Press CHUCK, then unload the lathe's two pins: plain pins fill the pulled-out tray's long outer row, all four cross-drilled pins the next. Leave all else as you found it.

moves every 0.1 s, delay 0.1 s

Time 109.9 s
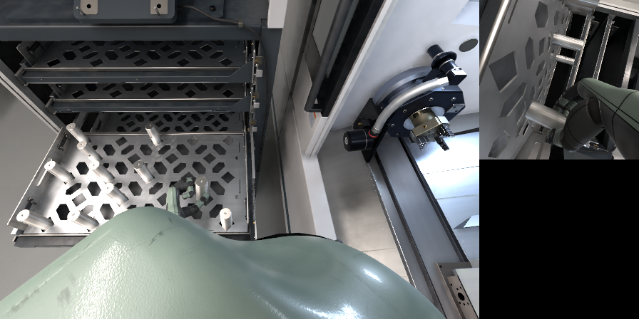C558 R464674329567537564435490575031t520531648i532581650m508581649r487551567e524665233 E545557

R503502500
R503502500
R503502500
R503502500
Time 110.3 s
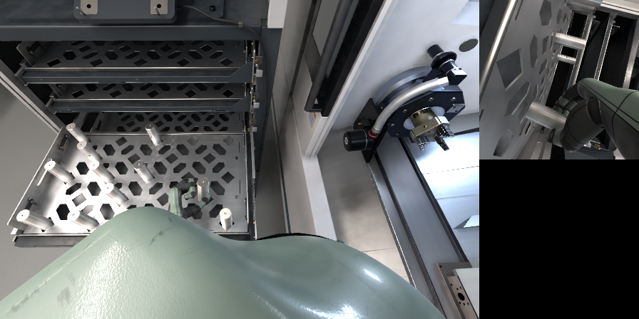C558 R466676330567537564435490575031t520531648i532581650m508581649r487551567e524665232 E545557

R504501499
R505501499
R505501499
R504501499
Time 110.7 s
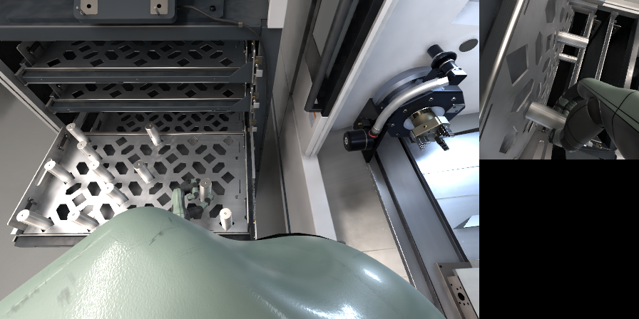C558 R468678330567537564435490575031t520531648i532581650m508581649r487551567e526664231 E545557

R504501499
R502501499
R500503499
R499503499500500498500
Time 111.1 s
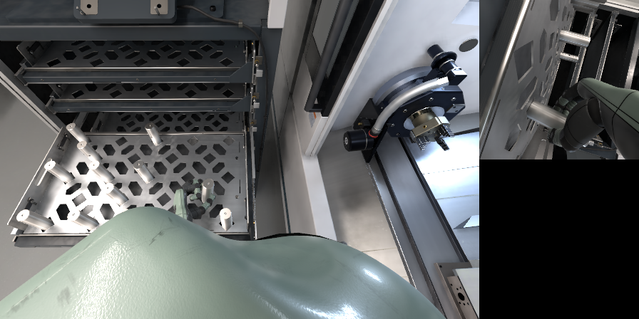C558 R469679330567538564435489575031t521531648i532582650m508581649r487551567e527664230 E545557

R498503499500500497500
R497503499499500497500
R497503499499500496500
R497502499499500496500
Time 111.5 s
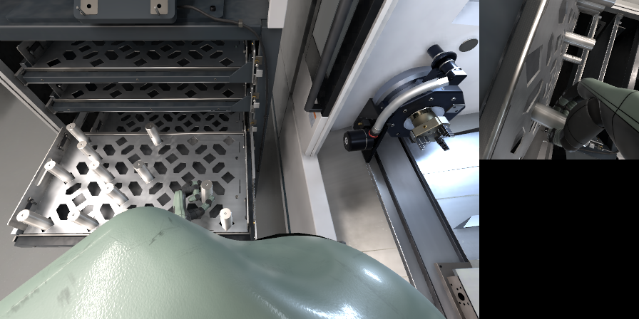C558 R468682330569535564434492575031t521531648i532582650m508581649r487551567e526664231 E545557

R497502499499500497500
R498503499499500497500
R498503499500500496500
R498504500500500497500t497526492i497483495
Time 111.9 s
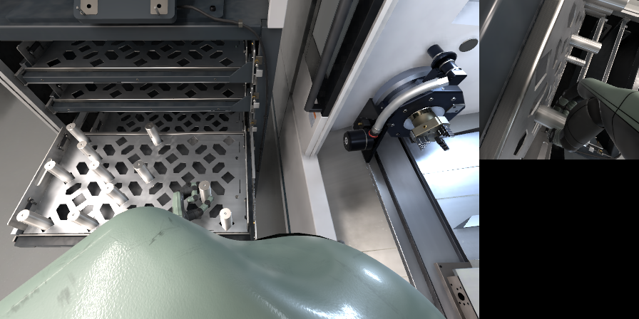C558 R467684330570532563434497575031t521531648i532582650m508581650r487551567e524665232 E545557

R497504500499500497500
R497503499499500497500
R498503499
R499503499
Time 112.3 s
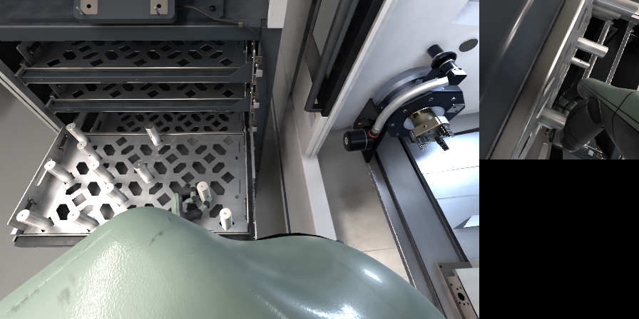C558 R466686330572529563434500575031t520531648i532582650m508581650r487551567e523665233 E545557

R500502500
hold
hold
R500501499t499522494i498486496m500491497
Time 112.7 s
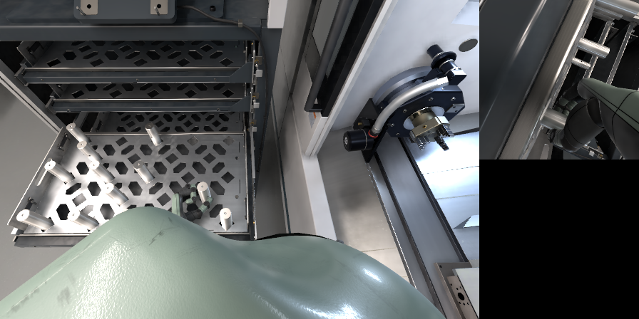C558 R466687330572529563434500575031t519531648i531581650m508581650r487551567e522665234 E545557

Rt499509498i499494499m500496499
Rt501500500i500501500m500501500
hold
Rt500500499i500501500m500501500
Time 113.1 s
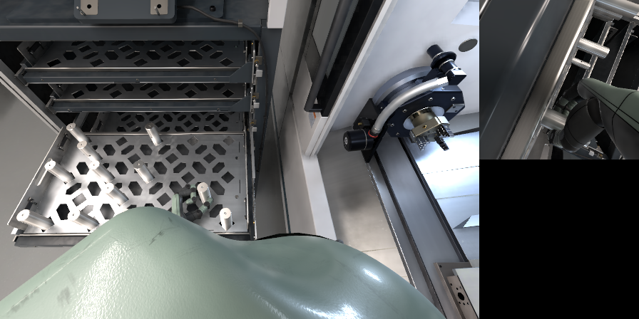C558 R466687330572529563434500575034t519529649i531582651m508582650r487551567e522665234 E545557

Rt499500500i500501500m500501500
Rt499499500i500502500m500502500
Rt500496500i500505500m500504500
Ri500504500m500503500
Rt500498500r500499502
Rr500498506
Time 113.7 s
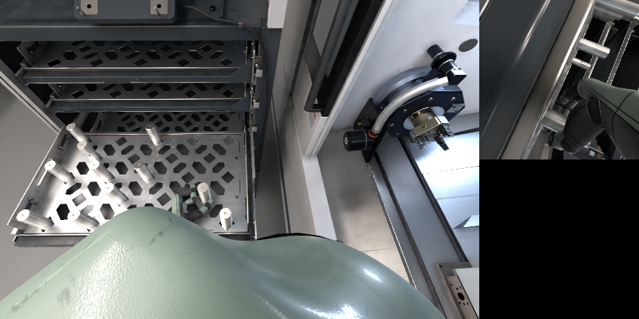C558 R466688330572529563434500575042t519525648i531587651m508586650r487551567e523665234 E545557

R498493498t500497500i500503499m500504500r500499507
R494485495t500495500i500505499m500506500r500499507
R489476491r500499506
R486469489r500499505
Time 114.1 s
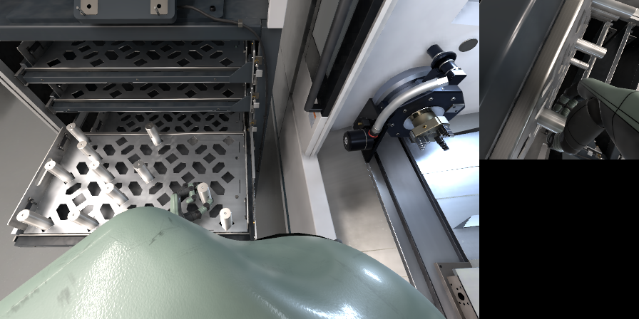C558 R464683329572529563434500575050t519522649i531591650m508590650r487549575e521665235 E545557

R482468491499501501500
R478471496498501504500r500500502
R469477505495502508500
R460481513493503511500
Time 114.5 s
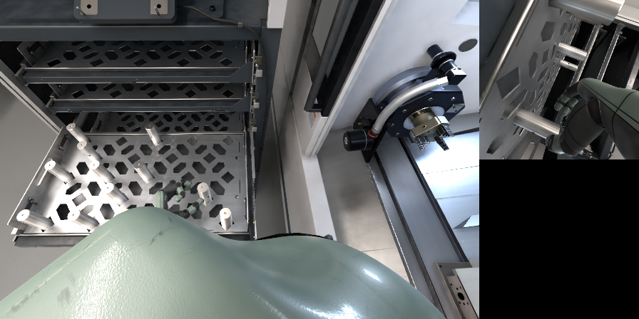C558 R457671325571532563434499575053t519520649i531593650m508592650r487549579e516666238 E545557

R456485520493503513500
R456488523493502515500
R456489525492502516500
R456489525492502516500
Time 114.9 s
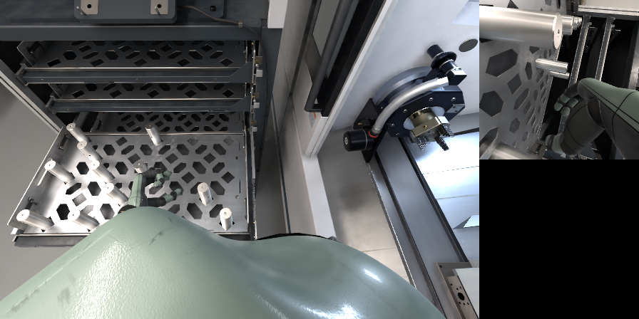C558 R436665334564555554438495578053t519520649i531593650m508592650r487549580e489664250 E545557

R456490525492501516500
R456492525492501516500
R457493524492502516500
R457494524492502516500
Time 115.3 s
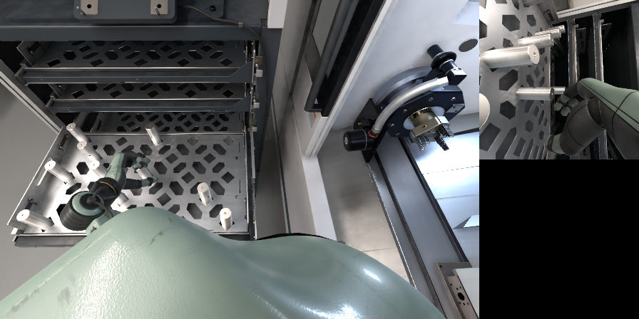C558 R418662343553572545442492581053t519520649i531593650m508592650r487549580e475660258 E545557

R457495523492502516500
R458496523491502516500
R459496523491502516500
R459496522491502517500
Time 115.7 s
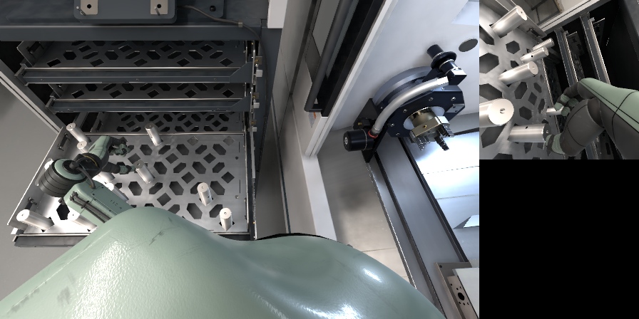C558 R398661352537587532447491584053t519520649i531593650m508592650r487549580e461651270 E545557

R459496521490503517500
R460496521490503516500
R461496521491503516500
R461497520491503516500
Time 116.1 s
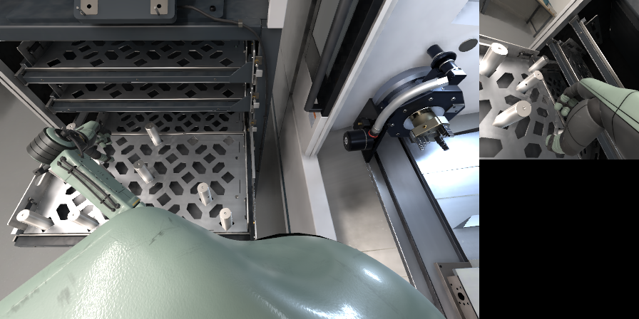C558 R377659362514598515454493589053t519520649i531593650m508592650r487549580e449637284 E545557

R462497519491502516500
R463497518491503516500
R466498516491504516500
R470501514492503515500
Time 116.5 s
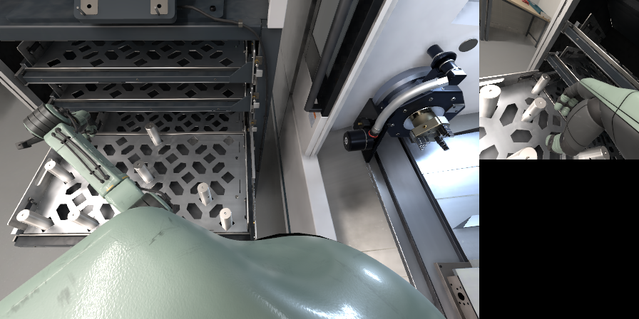C558 R361657369495600502459497591053t519520649i531593650m508592650r487549580e444627291 E545557

R475507511494503512500
R481513509495503510500
R489517505497502507500
R496517502499501504500
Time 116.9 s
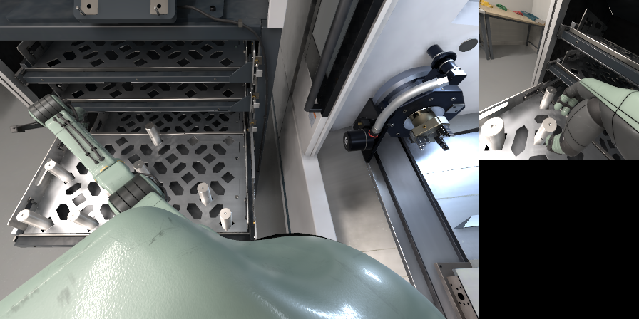C558 R348660374477597491464500593053t519520649i531593650m508592650r487549580e441618298 E545557

R499512500
R500505500
hold
hold
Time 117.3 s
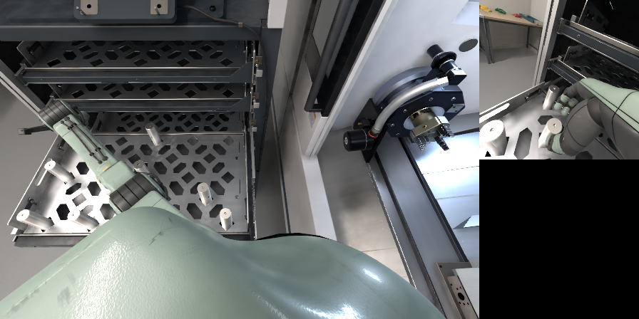C558 R347664374475596490464500593053t519520649i531593650m508592650r487549580e441619297 E545557

hold
hold
R500501500
hold
hold
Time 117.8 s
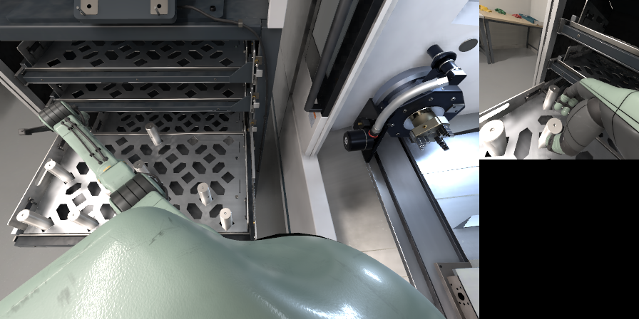C558 R347664374475596490464500593053t519520649i531593650m508592650r487549580e442619297 E545557

hold
R501503499499501500500
R501508498
R500515499
R500520500t500502500i499499500m500498500
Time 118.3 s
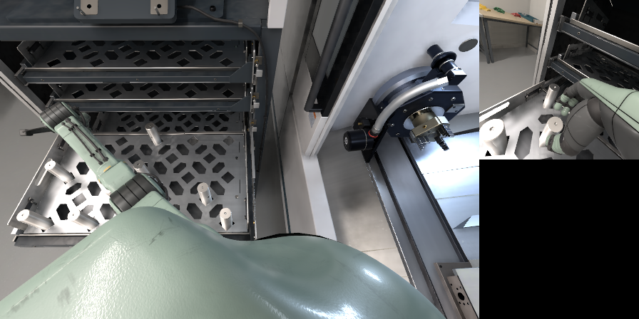C558 R347667374475596490465501594053t519520649i531593650m508592650r487549580e442619297 E545557

R500519500t500505500i499495500m500495500
R500515500t500509500i500492500m500492500
R500510500t500511500i500490500m500490500
R501506499t500511500i500489500m500489500
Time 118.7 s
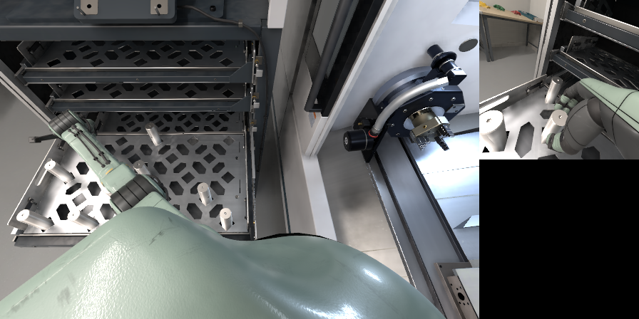C558 R347674374475596490465501594045t519524649i531588650m508587650r487549580e442619297 E545557

Rt500510500i500489500m500497500
Rt501503499i500499500m500497499r500500499
Rt502514495i499496498m499493496r500500497
R500502499t502523492i498491496m499488495r500500496
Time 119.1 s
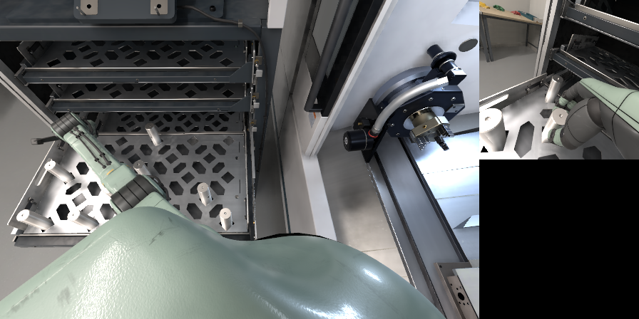C558 R347675374474596490465500594032t520531649i531582650m508583650r487549579e442620297 E545557

Rt502523493i498489497m499487495
Rt502524493i498487497m500485496r500500497
Rm500485495r500500497
Rr500500497
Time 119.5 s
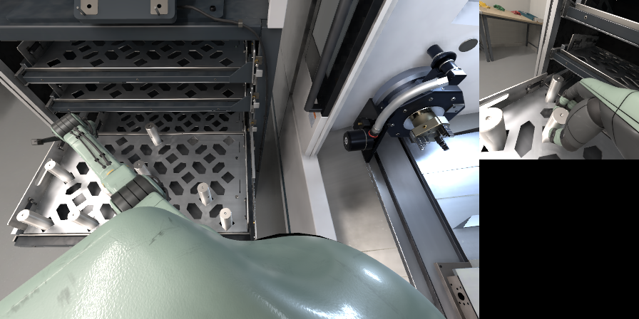C558 R347675374475596490465500594030t520533648i531582649m508582650r487549575e442619297 E545557

Rr500500497
R500498499r500501497
R500496500
R500492500t502522494i499489497m499487496r500501497
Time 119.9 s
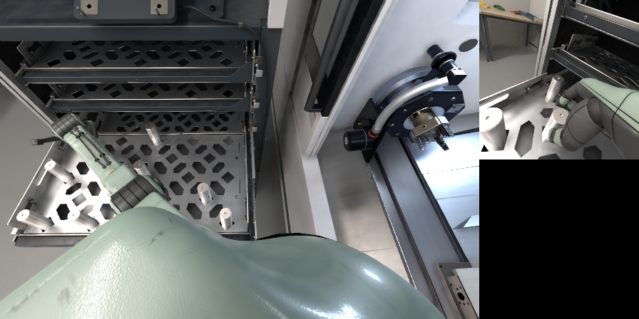C558 R347675374475596490465501594030t519533648i531581650m508582650r487549571e442620297 E545557

R500487500t501518495i499491498m500489497r500501497
R500475500t502521494i499490497m500488496
R500463499t503524493i498489497m500486495r500502498
R501458496t504525492i498488497
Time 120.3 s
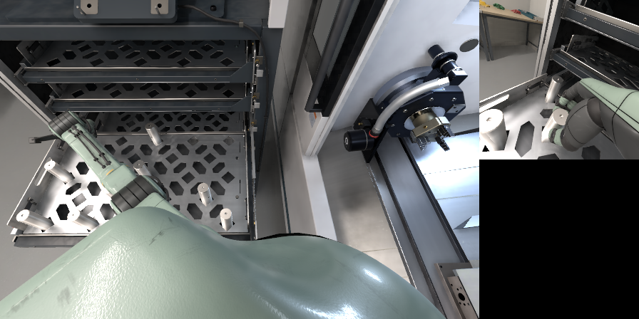C558 R348672373475596490465501594030t518532648i531581650m508582650r487550568e443620296 E545557

R500465491500499500500
R499478481500497498500
R498488470500496496500m499486494
R497492459499495496500
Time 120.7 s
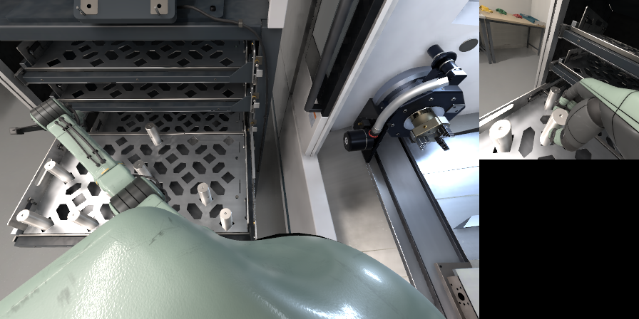C558 R347659368477597489463501593030t519533648i531581650m508582650r487552567e442622293 E545557

R497492453499495496500
R499493450500494495500
R500495450500494495500
R500496453499495495500
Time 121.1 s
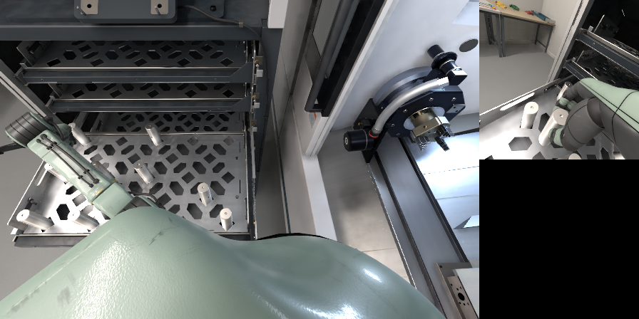C558 R347658348484598488455504589030t519533648i531581650m507581650r487552567e442630283 E545557

R501497457499495496500
R501500466499496497500
R501505474499497497500
R501508486500498498500
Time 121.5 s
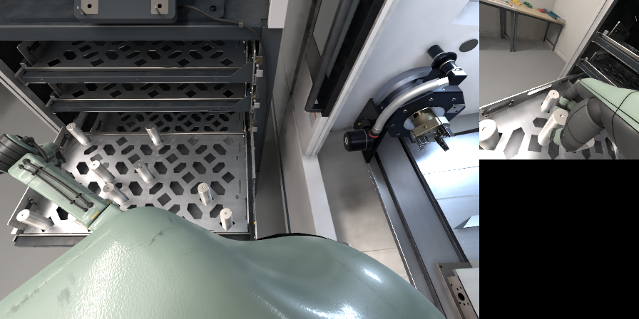C558 R347659332490599487451506587029t519533648i531581650m507581650r487552567e442634277 E545557

R501509494
R501504499
R501498499
hold
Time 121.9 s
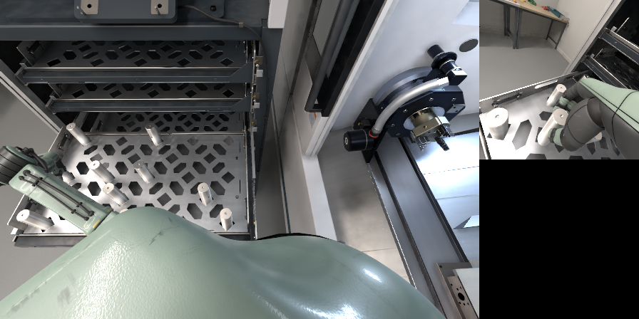C558 R347664328492599487449507586029t520533648i531581650m507581650r487552567e443636274 E545557

hold
hold
Rt501525492i498487496
R501495500
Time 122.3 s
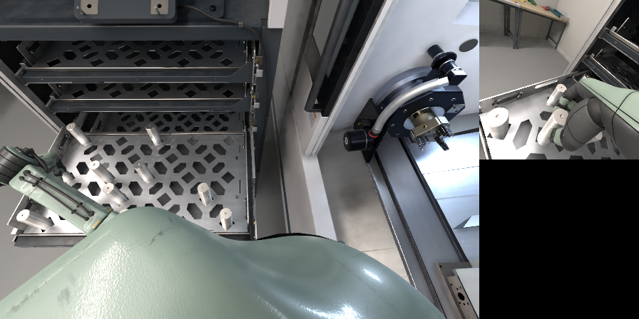C558 R347664328492599487449507586029t520533648i531581650m507581650r487552567e443636274 E545557

R502494500
hold
hold
hold
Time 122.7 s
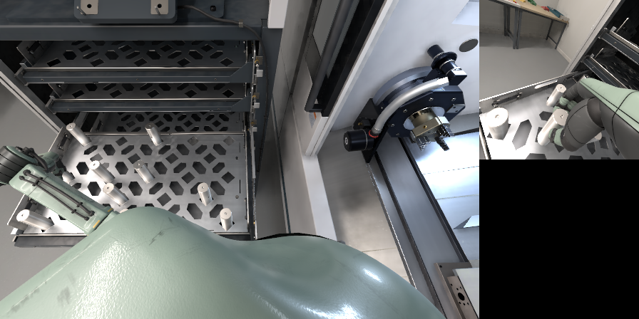C558 R347664328492599487449507586029t519533648i530581650m507581650r487552567e443636274 E545557

R500496500500500499500
R499498501501500498500
R498499502502500498500
R498499501
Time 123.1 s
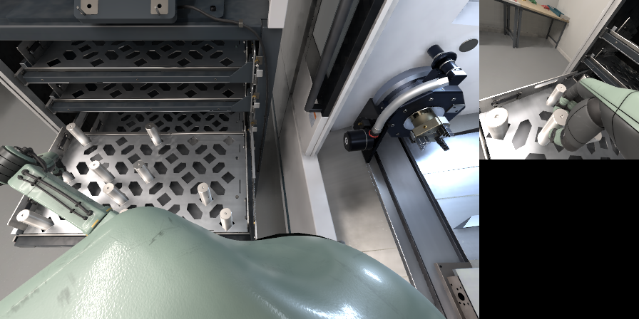C558 R347664328493599487449508586029t519533648i530581650m507581650r487552567e442635275 E545557

R497498500
R496498499
R496498499
R497499499
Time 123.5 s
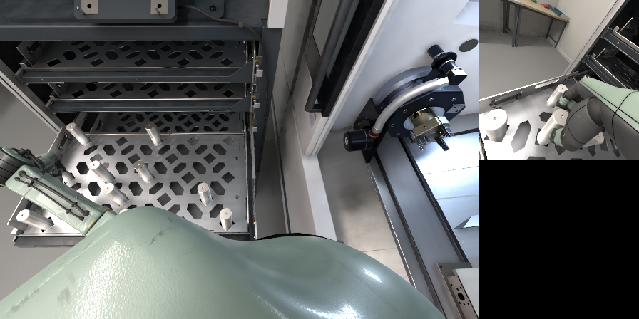C558 R345666329494599488450507586029t519533648i530581650m507581650r487552567e441634275 E545557

R498500499
R500499500
R502500500
R504500499501500502500
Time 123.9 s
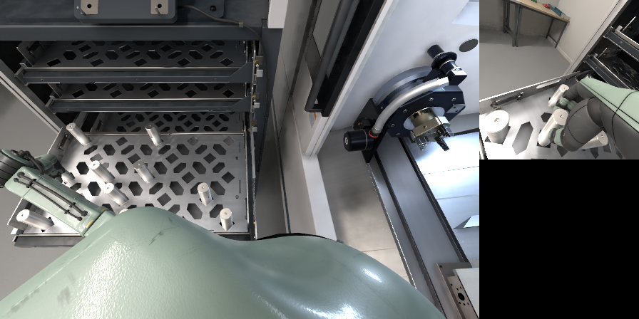C558 R344667329494599488449507586029t519533648i530581650m507581650r487552567e440633274 E545557

R505500499501500503500
R506500499501500503500
R505500499501500503500
R505500499501500503500
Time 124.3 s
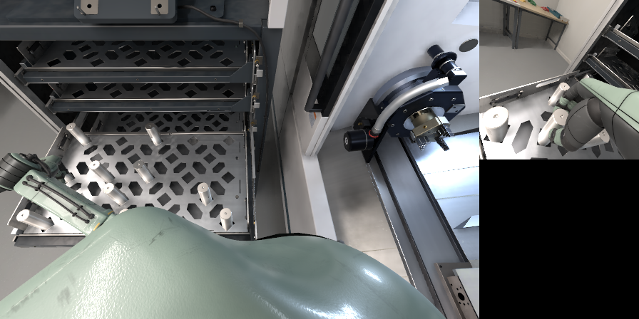C558 R345669329491599489449505586029t519533648i530581650m507581650r487552567e443637273 E545557

R505500499501500503500
R505500499501500503500
R505501499500500503500
R504500499500500503500
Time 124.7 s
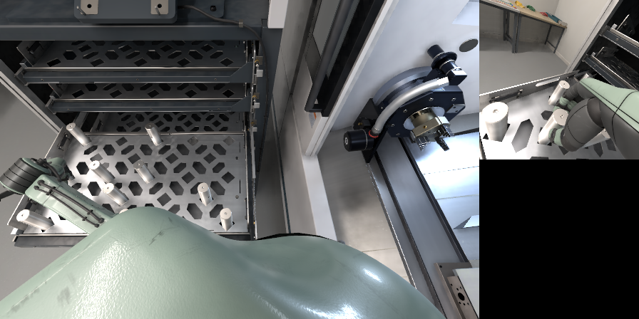C558 R347672328487599490449502586029t518532648i530581650m507581650r487552567e447640272 E545557

R504501499501500502500
R504501499501500502500
R503501499
R502501499500500501500
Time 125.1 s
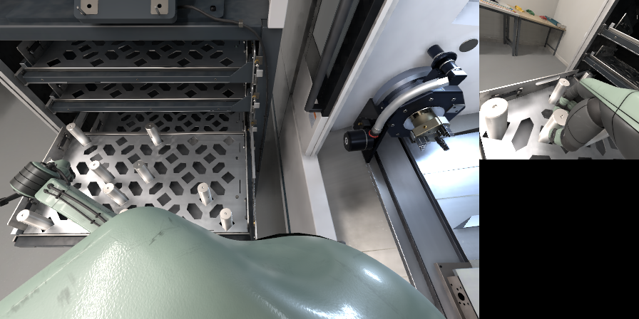C558 R348674328483598491449499586029t518532648i530581650m507581650r487552567e450643271 E545557

R501499499
hold
hold
R501496500
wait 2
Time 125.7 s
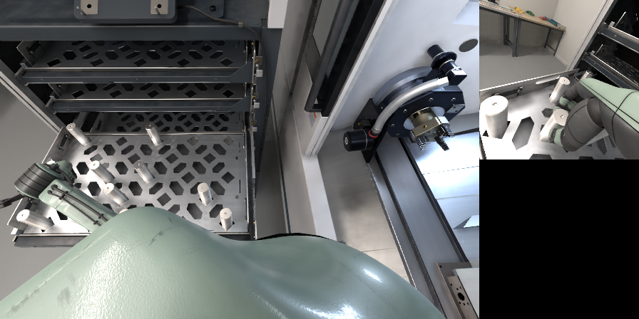C558 R348675328482598490449499586029t518532648i530581650m507581650r487552567e451644271 E545557

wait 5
Rt503524493
R501499499t501511497i499494498m500494498
Rt499500500i500501500m500500501
Rt500499500m500501500
Ri500501500
Rt501500500m500501499
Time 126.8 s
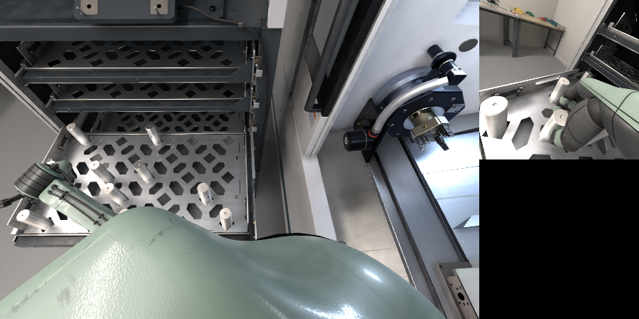C558 R348674328482598491449499586033t518530648i531582650m507583651r487552567e451644271 E545557

Rt500499500i500501500
Rt500496500i500504500m500504500
Ri500505500m500504500
Ri500503500r500500501
Rt501499500i500499500m501500500r500498505
R500495500t501496500i500502500m501502500r500498506
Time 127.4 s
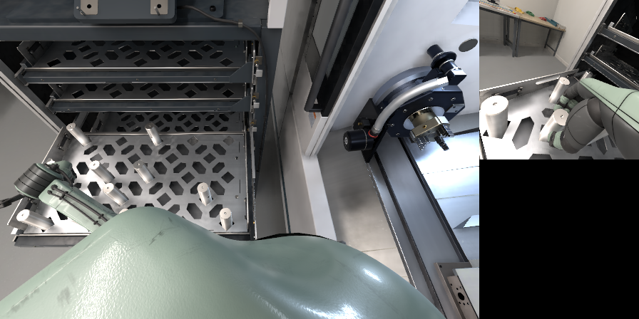C558 R348675328482598491449499586042t518527648i531587650m507587650r487552567e451644271 E545557

R500488500t501494500i500505500m501505500r500499506
R500480500t501494500m500505500r500499507
R501474500r500499506
R508475500499502502500r500498505
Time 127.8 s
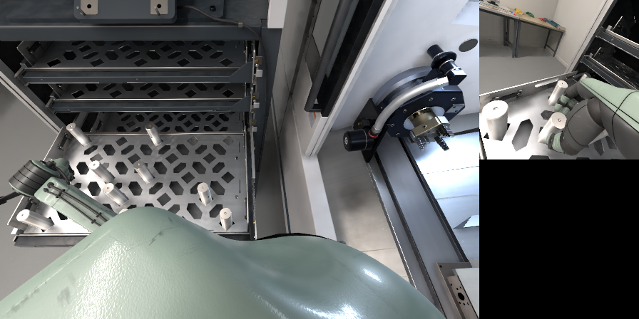C558 R348670328482598491449499586050t519522648i531591650m508591650r487550575e450643272 E545557

R517482501498504504500
R529489501497507506500
R540493501497509508500
R547495501496511509500
